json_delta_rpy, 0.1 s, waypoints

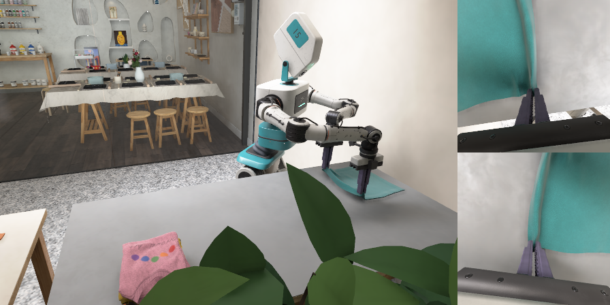R 536 -270 825, 2 3 -100, 64 77 3, 7. L 334 -95 821, -2 -2 -100, -64 -77 2, 6. Base. Camera 641 -1550 1478, -48 79 -38, 85 52 0

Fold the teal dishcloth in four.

{"right": {"position": {"x": 7.5, "y": 9.8, "z": 15.2}, "rotation": {"roll": -1.2, "pitch": 0.9, "yaw": 0.2}, "grip": 0.03}, "left": {"position": {"x": 5.7, "y": 9.3, "z": 15.3}, "rotation": {"roll": 1.3, "pitch": -1.0, "yaw": 0.2}, "grip": 0.05}}
